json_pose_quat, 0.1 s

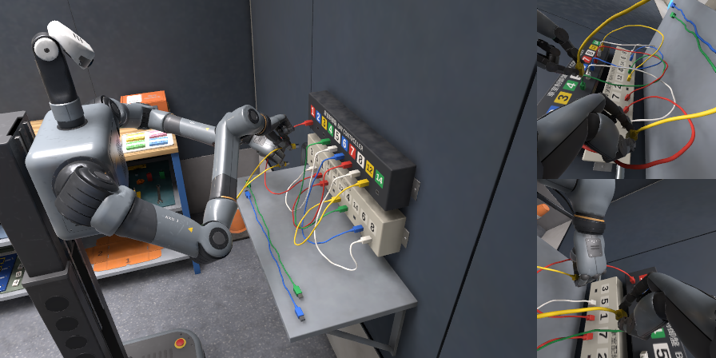R 624 91 274, 60 -10 -80, 47 85 24, 2, tips 15 33 124, 25 59 125, 6 45 63, -14 43 56. L 631 210 137, 60 9 -80, -46 85 -25, 2, tips 16 -33 123, 25 -59 124, 6 -45 64, -13 -42 57. Base. Camera 275 -961 870, 21 81 -55, 96 -28 -4
{"right": {"position": [0.624, 0.091, 0.274], "rotation": [0.316, 0.273, 0.908, 0.038], "gripper": 0.002, "thumb": [0.015, 0.033, 0.124], "index": [0.025, 0.059, 0.125], "middle": [0.006, 0.045, 0.063], "ring": [-0.014, 0.043, 0.056]}, "left": {"position": [0.631, 0.210, 0.137], "rotation": [0.317, -0.268, 0.909, -0.042], "gripper": 0.002, "thumb": [0.016, -0.033, 0.123], "index": [0.025, -0.059, 0.124], "middle": [0.006, -0.045, 0.064], "ring": [-0.013, -0.042, 0.057]}, "base": [0.000, 0.000, 0.000]}

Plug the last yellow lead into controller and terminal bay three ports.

{"right": {"position": [0.667, 0.112, 0.283], "rotation": [0.313, 0.229, 0.919, 0.067], "gripper": 0.000, "thumb": [0.018, 0.049, 0.119], "index": [0.024, 0.043, 0.119], "ring": [-0.013, 0.043, 0.056]}, "left": {"position": [0.670, 0.214, 0.129], "rotation": [0.315, -0.222, 0.920, -0.065], "gripper": 0.000, "thumb": [0.019, -0.046, 0.119], "index": [0.024, -0.046, 0.119], "ring": [-0.013, -0.041, 0.058]}}
